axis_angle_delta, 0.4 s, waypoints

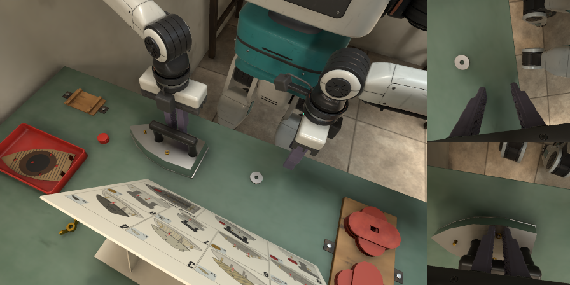R 403 -121 53, 4 1 -100, -15 99 0, 15. L 310 148 53, 0 0 -100, -99 -13 0, 46. Base. Camera 666 118 580, -46 -24 -86, -52 85 4

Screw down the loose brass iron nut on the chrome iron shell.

right position: 0.1 -0.3 0.0; rotation: 0.00 0.00 1.00 23.5; gripper: 0.0
left position: 0.0 0.0 0.0
base: 0.0 0.0 0.0
